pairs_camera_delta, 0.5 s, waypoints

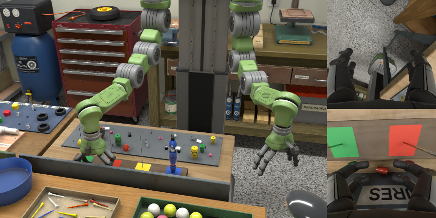R -254 234 1300, 2 89 46, 97 9 -22, 47, tips 18 -32 131, 18 31 131, -18 31 131, -18 -31 130. L 412 205 1254, 3 87 50, -95 18 -26, 126, tips 18 74 147, 18 -74 147, -18 -74 147, -18 74 147. Base. Camera 871, -2 -87 -50

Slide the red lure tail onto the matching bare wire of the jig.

R: position x=+1 y=+11 z=-1 grip=+1 index index_x=+0 index_y=+0 index_z=+0 middle middle_x=+0 middle_y=+0 middle_z=+0 ring ring_x=+0 ring_y=+0 ring_z=+0 | L: position x=+0 y=+1 z=+0 | base forward=+0 left=+0 turn_left=+0.0
